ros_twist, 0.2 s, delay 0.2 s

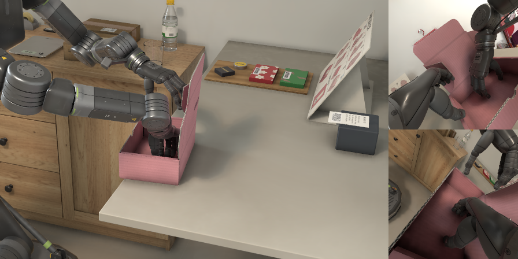R 540 -22 857, 1 1 -100, -9 100 1, 67, tips 14 7 124, 21 89 125, 4 89 125, -12 90 122, -27 91 109. L 523 93 959, 40 -16 -90, -86 25 -44, 80, tips 15 1 124, 23 -94 126, 4 -94 125, -13 -94 122, -27 -92 108. Base. Camera 997 -1363 1680, -23 86 -46, 96 28 4

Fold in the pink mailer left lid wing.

right_twist: {linear: {x: 0.000, y: 0.000, z: 0.000}, angular: {x: 0.00, y: 0.00, z: 0.00}}
right_gripper: {position: 0.075}
right_thumb: {thumb_x: 0.001, thumb_y: -0.008, thumb_z: -0.002}
right_index: {index_x: 0.000, index_y: 0.000, index_z: 0.000}
right_middle: {middle_x: 0.000, middle_y: 0.000, middle_z: 0.000}
right_ring: {ring_x: 0.000, ring_y: 0.000, ring_z: 0.000}
right_little: {little_x: 0.000, little_y: 0.000, little_z: 0.000}
left_twist: {linear: {x: -0.141, y: 0.009, z: 0.013}, angular: {x: 0.13, y: 0.39, z: -0.06}}
left_gripper: {position: 0.081}
left_thumb: {thumb_x: 0.000, thumb_y: 0.000, thumb_z: 0.000}
left_index: {index_x: -0.004, index_y: 0.007, index_z: 0.001}
left_middle: {middle_x: 0.000, middle_y: 0.000, middle_z: 0.000}
left_ring: {ring_x: 0.000, ring_y: 0.000, ring_z: 0.000}
left_little: {little_x: 0.000, little_y: 0.000, little_z: 0.000}
cmd_vel: {linear: {x: 0.000, y: 0.000}, angular: {z: 0.00}}
